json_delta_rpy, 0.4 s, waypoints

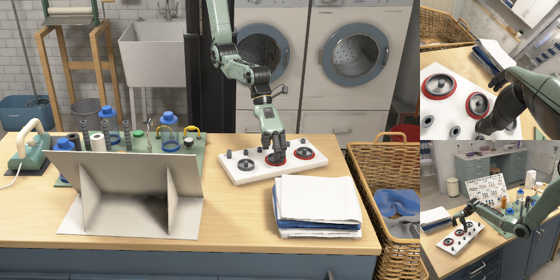R 681 177 936, 0 1 -100, 99 17 0, 92, tips 20 1 149, 30 112 150, 8 112 150, -13 48 80. Camera 1926 -94 1725, -86 3 -51, 5 100 -2

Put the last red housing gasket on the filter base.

{"arm": {"position": {"x": 13.6, "y": -142.5, "z": 19.3}, "rotation": {"roll": -0.5, "pitch": 1.0, "yaw": -23.5}, "thumb": {"thumb_x": 0.1, "thumb_y": -0.2, "thumb_z": 0.0}, "index": {"index_x": -0.1, "index_y": 0.2, "index_z": 0.0}, "middle": {"middle_x": 0.0, "middle_y": 0.1, "middle_z": 0.0}, "ring": {"ring_x": 0.0, "ring_y": 0.0, "ring_z": 0.1}}}
